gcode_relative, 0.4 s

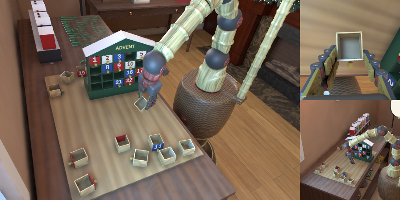R 526 -56 122, -22 -27 -94, 0 -96 28, 49. Camera 1095 444 778, -58 -48 -65, -70 70 11

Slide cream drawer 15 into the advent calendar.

G91 G1 X6.0 Y-33.5 Z8.6 A-8.6 B-15.3 C-28.8 S43.5
